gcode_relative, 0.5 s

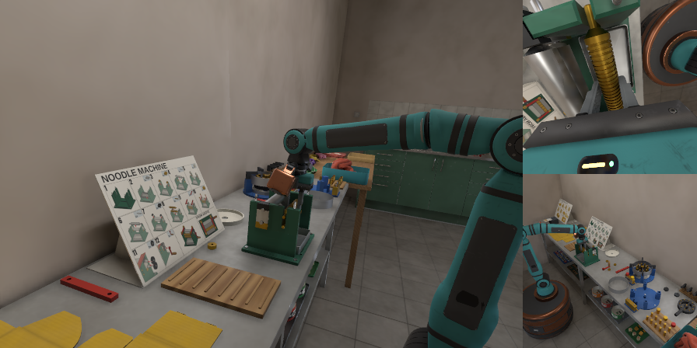R 501 -176 140, 0 0 -100, -100 6 0, 31. Base. Camera 333 782 455, 28 -94 -21, -95 -30 8

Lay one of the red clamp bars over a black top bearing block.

G91 G1 X0.0 Y-0.1 Z5.9 A0.0 B0.0 C0.0 S41.4
